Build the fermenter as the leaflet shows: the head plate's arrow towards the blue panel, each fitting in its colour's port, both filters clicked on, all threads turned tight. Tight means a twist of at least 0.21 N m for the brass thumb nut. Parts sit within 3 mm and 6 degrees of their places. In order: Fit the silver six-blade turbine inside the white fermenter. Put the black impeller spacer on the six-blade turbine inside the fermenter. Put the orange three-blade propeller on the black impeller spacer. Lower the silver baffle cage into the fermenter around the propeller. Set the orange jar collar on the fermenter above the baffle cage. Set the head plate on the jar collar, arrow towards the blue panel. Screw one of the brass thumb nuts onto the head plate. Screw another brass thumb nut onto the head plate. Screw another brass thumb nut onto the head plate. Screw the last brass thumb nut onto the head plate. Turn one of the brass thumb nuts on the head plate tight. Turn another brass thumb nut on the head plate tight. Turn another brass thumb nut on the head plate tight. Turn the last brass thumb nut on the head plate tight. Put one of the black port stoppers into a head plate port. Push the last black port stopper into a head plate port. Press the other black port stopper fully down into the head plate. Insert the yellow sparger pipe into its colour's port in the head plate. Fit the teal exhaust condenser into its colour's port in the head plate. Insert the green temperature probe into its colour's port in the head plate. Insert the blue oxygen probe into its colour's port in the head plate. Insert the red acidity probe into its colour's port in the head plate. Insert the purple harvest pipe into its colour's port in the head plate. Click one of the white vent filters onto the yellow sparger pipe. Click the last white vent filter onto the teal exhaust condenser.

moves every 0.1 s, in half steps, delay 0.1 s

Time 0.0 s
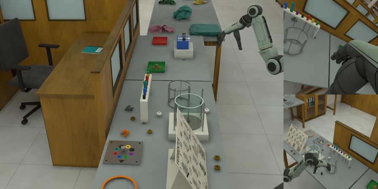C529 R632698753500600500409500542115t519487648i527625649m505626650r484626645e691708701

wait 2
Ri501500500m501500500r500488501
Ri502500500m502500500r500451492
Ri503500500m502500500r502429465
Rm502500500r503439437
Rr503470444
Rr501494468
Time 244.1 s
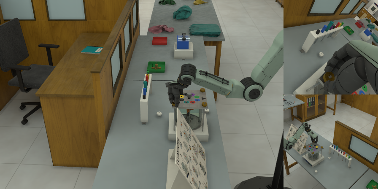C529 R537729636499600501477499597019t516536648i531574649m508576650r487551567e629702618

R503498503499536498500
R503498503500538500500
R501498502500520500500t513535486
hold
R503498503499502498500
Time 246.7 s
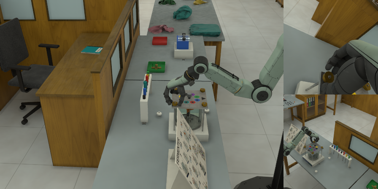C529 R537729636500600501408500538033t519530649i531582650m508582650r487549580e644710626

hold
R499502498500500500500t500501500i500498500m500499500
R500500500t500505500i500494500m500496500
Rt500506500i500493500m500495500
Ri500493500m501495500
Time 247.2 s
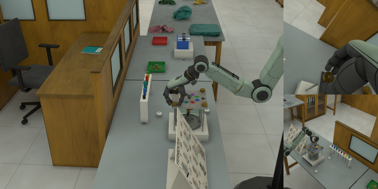C529 R537729636500600500406500534028t519532649i531578650m508580650r487549580e645710627

Rt500500499i500493500m501495500
Ri499498499m500495500
Rt500503500i499496499m500499500
Rt501518496i498491497m499494497r500500498
Rt503530491i498484495m499489495r500500496
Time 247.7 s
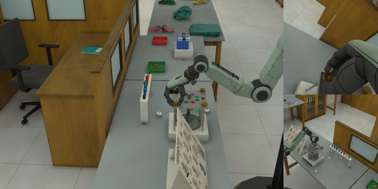C529 R537729636500600500406500534023t519532649i531575651m508575650r487549580e645710627

Rt504536486i497481493m499485493
Rt504527491i497484495m500489495r500500496
Rt503524492i497486495r500500497
Rr500500497
Rr500501497
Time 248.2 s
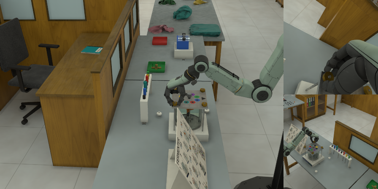C529 R537729636500600500406500534020t519535649i532574650m508575649r487549574e645710627

hold
Rt504525492m499490496r500501497
R500500500500522500500
R500500500500554500500r500501497
R500500500500572500500
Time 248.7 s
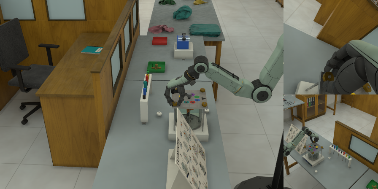C529 R537729636500600500411500545020t517535648i532573650m508575649r487550570e644710626

R498500501500578500500t507528491i496485495m500488495r500501498
R500500503502580499500t510531489i496483494m500485494r500501499
R503500503502570499500t510534487i496483494m499483493
R503498503502538499500t513534487m499483492
hold
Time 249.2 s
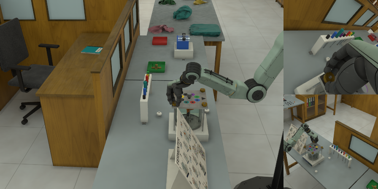C529 R537729636499600500457499590018t512536648i532570650m508576650r487552568e634705620

Rt516534487
hold
R503500503499516498500t517534486m498482491
R503500503499550498500
R503500503500572500500t518535486i496484493
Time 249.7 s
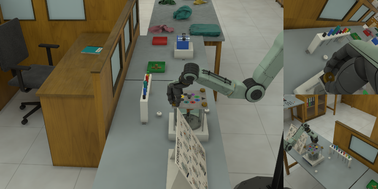C529 R537729636500600500467500594018t512536648i532571650m509576650r487552568e632704619

R501498502500550500500
R501498502499520498500t519534487i495482493m499484493
hold
R503498503500502500500t521535487
Rt522535486i494482492
